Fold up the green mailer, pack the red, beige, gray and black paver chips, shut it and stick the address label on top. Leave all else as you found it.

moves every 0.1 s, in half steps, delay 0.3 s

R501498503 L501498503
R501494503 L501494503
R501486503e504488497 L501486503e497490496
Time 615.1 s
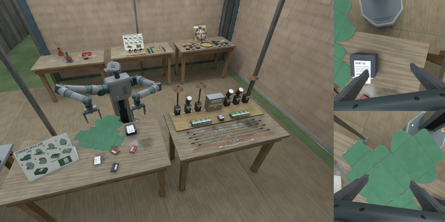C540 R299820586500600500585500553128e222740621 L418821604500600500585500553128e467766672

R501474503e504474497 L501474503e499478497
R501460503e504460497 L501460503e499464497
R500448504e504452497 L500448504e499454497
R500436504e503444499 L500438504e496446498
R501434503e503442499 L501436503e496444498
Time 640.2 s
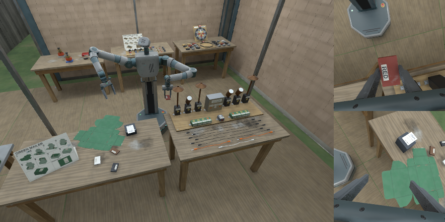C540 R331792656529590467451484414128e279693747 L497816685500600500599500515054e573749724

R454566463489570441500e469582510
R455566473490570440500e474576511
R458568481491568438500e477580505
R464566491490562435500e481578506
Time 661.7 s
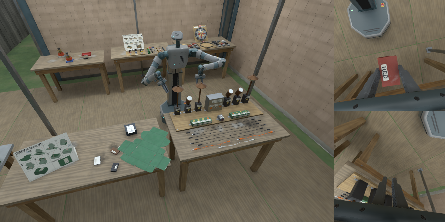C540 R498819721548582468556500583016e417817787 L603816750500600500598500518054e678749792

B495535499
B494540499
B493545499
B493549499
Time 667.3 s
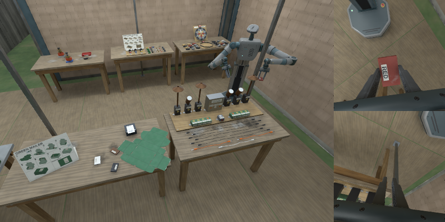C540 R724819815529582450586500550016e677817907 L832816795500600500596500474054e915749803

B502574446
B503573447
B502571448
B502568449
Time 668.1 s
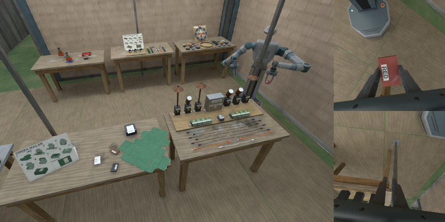C540 R751819825512582444598500521016e735817928 L846816772499600500583500445054e928749754

B501551462
B501546466
B500541470
B500536474
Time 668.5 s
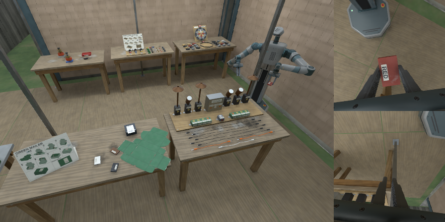C540 R761819826505582443600500509016e760817931 L850816763500600500576500435054e929749732

B500530477
B500525481
B500519486
B500513491
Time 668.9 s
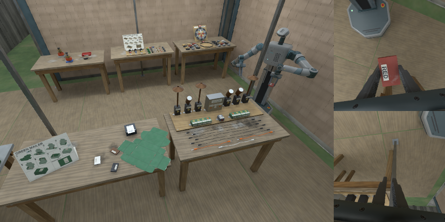C540 R770819826499582443600500499016e778817931 L852816755500600500569501428054e928749717

hold
hold
hold
hold
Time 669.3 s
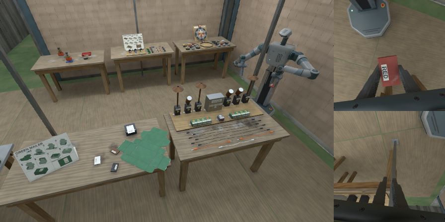C540 R773819826497582443600500495016e786817930 L852816751499600500567501425054e927749710

hold
hold
hold
B501504498
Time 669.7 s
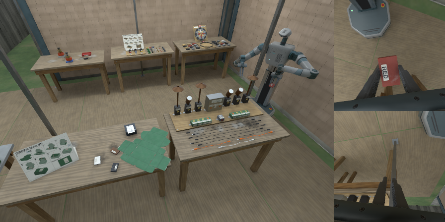C540 R772819827497582443600500495016e787817930 L852816752500600500567500425054e926749710

B502511495
B503519491
B504526488
B505533485
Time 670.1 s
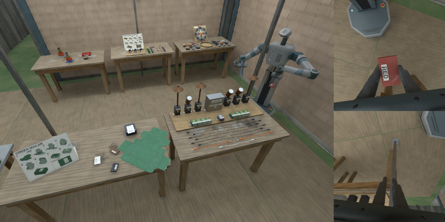C540 R773819827497582442600500495016e787817930 L852816752500600500566500425054e927749710

B506540482
B507546478
B508552476
B509556474
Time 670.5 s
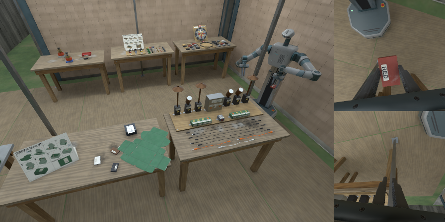C540 R778819822495582443600500491016e795817925 L854816743500600500564500423054e927749701

B510560472
B511564470
B511568468
B512570467
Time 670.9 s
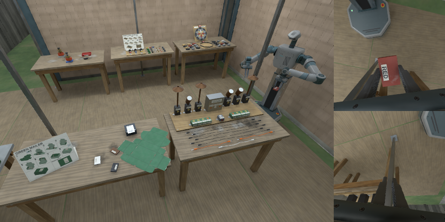C540 R787819812491582443599500484016e811817915 L857816729500600500558500418054e927749681

B512571467
B512572467
B512572467
B512571467
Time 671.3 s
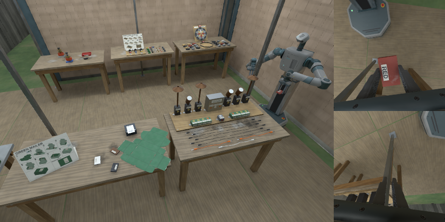C540 R797819799485582444597500475016e830817900 L859816709500600500550500413054e924749656

B512569468
B511566469
B511563470
B510559472
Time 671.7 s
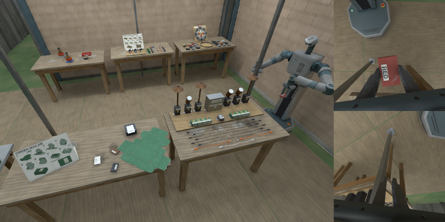C540 R807819784480582446594500465016e850817881 L860816688500600500541500409054e919749629

B509555474
B508550477
B507544480
B506538483
